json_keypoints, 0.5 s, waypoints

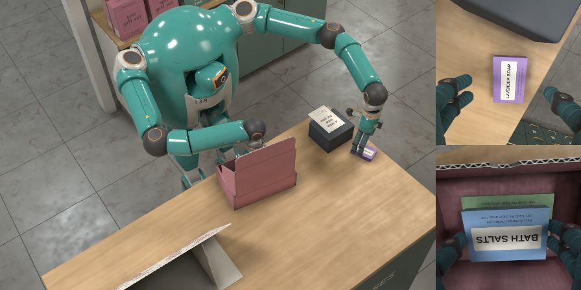R 483 -35 54, 0 0 -100, 15 99 0, 94, tips 0 -58 146, 12 54 147, -12 53 147. L 591 351 62, -1 0 -100, -38 93 0, 88, tips 0 53 145, 12 -52 147, -12 -52 147. Base. Camera 1335 -584 1459, -57 28 -77, 52 85 -8
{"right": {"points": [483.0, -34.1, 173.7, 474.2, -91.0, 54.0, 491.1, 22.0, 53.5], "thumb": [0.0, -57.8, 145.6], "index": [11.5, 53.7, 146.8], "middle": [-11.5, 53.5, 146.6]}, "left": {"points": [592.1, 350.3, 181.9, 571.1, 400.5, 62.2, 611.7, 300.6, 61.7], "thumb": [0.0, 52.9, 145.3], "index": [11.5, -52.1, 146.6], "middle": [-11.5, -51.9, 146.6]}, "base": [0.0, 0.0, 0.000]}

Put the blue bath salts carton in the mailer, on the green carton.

{"right": {"points": [482.1, -34.7, 158.4, 474.6, -84.1, 38.5, 489.4, 14.2, 38.3], "thumb": [0.0, -47.4, 146.0], "index": [11.5, 45.8, 147.1], "middle": [-11.5, 45.6, 146.9]}, "left": {"points": [593.7, 351.9, 170.1, 573.2, 401.9, 50.3, 613.7, 302.4, 49.9], "thumb": [0.0, 53.4, 145.3], "index": [11.5, -52.5, 146.6], "middle": [-11.5, -51.5, 146.6]}, "base": [-0.2, 0.0, 0.000]}
